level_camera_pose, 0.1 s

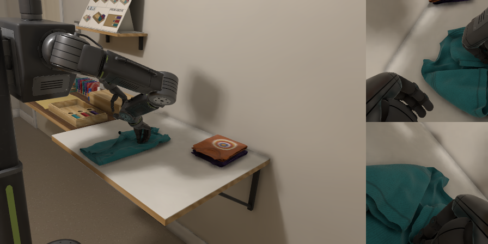R -160 589 1282, 0 100 0, 47 0 88, 0, tips 13 34 106, 20 42 105, 3 41 106, -10 38 102, -24 40 91. L -280 481 1382, -16 98 -6, -91 -17 -37, 34, tips 13 -16 104, 18 -62 105, 3 -63 105, -10 -63 102, -23 -64 92. Base. Camera 1385, 2 35 94, 100 -7 0
R460647571500600500547500588000t500500500i500500500m500500500r500500500l500500500 L430620596484598494409483463034t500500500i500500500m500500500r500500500l500500500 B500500500

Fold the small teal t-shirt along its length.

Rt502521492i498490496m501494497 Lm500499500
